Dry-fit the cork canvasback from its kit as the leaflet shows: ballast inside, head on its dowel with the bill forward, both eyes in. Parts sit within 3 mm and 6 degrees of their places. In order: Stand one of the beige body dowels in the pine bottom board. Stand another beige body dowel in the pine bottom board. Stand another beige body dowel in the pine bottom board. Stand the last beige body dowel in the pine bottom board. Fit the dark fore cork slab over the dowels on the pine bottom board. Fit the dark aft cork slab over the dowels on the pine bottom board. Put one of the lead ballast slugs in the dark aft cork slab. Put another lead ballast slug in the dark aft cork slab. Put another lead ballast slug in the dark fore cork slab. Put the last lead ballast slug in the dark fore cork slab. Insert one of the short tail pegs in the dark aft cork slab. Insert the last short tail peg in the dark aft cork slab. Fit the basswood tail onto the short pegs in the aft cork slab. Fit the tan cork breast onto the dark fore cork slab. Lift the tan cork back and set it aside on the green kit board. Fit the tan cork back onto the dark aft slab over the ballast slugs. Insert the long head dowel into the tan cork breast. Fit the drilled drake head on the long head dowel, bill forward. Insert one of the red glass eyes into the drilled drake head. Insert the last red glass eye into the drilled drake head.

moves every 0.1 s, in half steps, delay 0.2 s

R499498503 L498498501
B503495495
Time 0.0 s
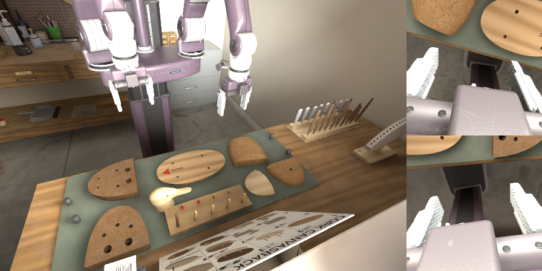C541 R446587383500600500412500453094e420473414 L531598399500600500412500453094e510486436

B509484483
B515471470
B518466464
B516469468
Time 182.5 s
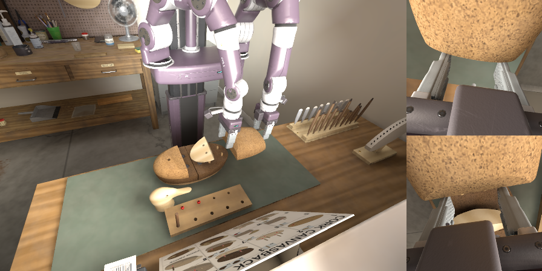C541 R531634393496600500536501407061e505516412 L572634408501600500464500593061e563510427

R594538535 L562544521
R588534532 L553540519
R571532525 L536536512499496503500
R548530517501496488500 L514536504
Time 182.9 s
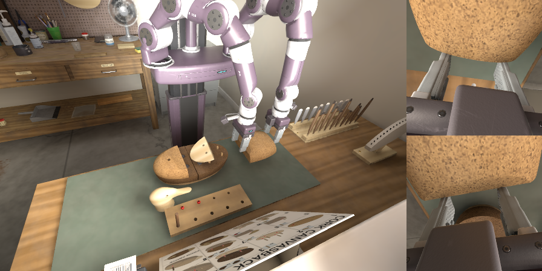C541 R547644398496600499536501407061e515528416 L588644414501600500464500593061e576519428

R531520511 L496526497
R524506507 L488510495
hold
hold
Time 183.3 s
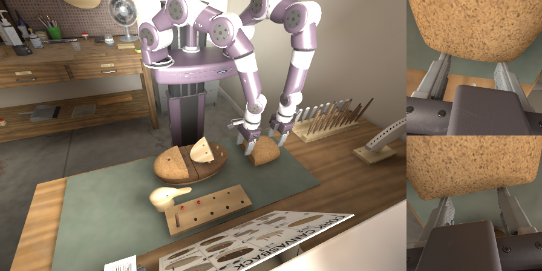C541 R550650400497600500536501407061e518534417 L592650415501600501464500593061e580525428

hold
R521500505 L485506494
R521508505 L485514494
R519510506 L485516494
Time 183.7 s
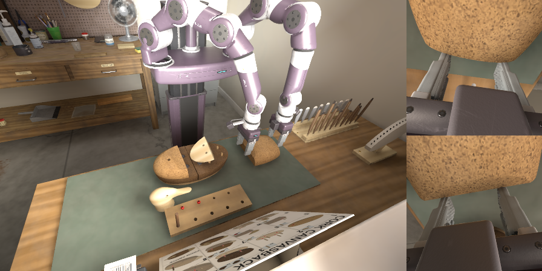C541 R551650400497600499536501407061e518535417 L592650415502600500464500593061e580526428

R521508505 L485514494
L485508494
hold
hold
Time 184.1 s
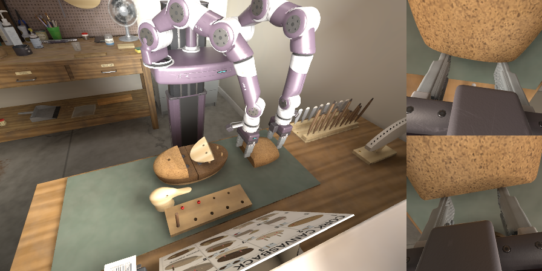C541 R551653400497600499536500407061e518537417 L592653415502600500464500593061e581528428

R514494504 L492500498
R507494505 L500498500
R500496504 L504498503
R493494504 L506496503
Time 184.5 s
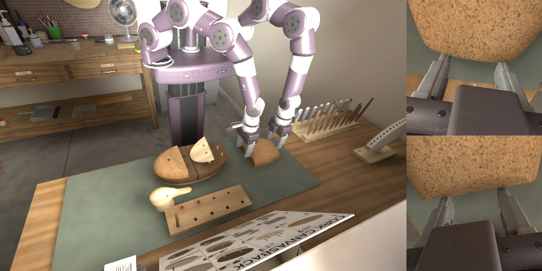C541 R551653400499600499536499407061e518537417 L592653415501600501464500593061e581529428

R490486503 L503486505498498501500
R494478501 L499476503
R497470499 L498468501
R498470501 L497468499
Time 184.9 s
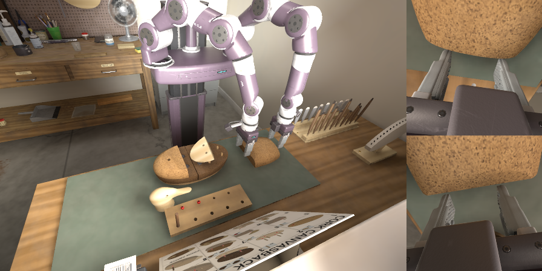C541 R550651400501600500537499407060e517534417 L594651416500600500463500593060e582526429

R498478501 L497478499
hold
L498498501
hold
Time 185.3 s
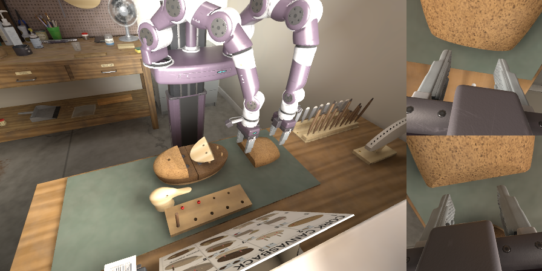C541 R550647400501600500538499407060e516530417 L594647416500600500463500593060e581522430

hold
hold
R496498500
R494498501
hold
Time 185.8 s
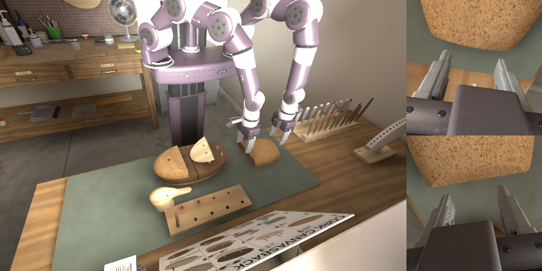C541 R550647400501600500538500407060e516530417 L594647416500600500463500593060e582523430

hold
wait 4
R482484496505516502534 L501484488495508496484
R466468491509530504500 L502474474491518491500
R460460490511534503500 L502476465487524489500
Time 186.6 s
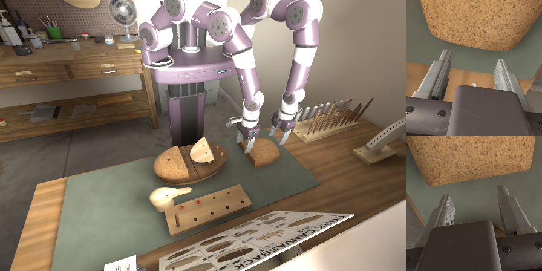C541 R550646400500600500536500407061e515529416 L594647415500600499463501593060e581522430

R459462491513536502500 L502484458483528489500
R460462490513536502500 L498488454481532490500
R463462490512536501500 L489488451479532491500
R463462490512534501500 L481488449477532495500
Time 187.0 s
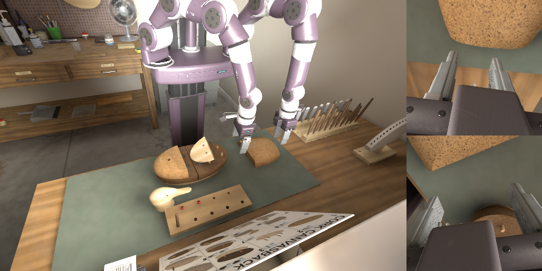C541 R542639398500600509511509401094e509521412 L595642407508599489482513597044e578519428

R463462490513534500500 L474488448478532496500
R463462490513536500500 L467488452478532498500
R463462490512536498500 L461488453479532500500
R463462490512534498500 L456490456478532501500
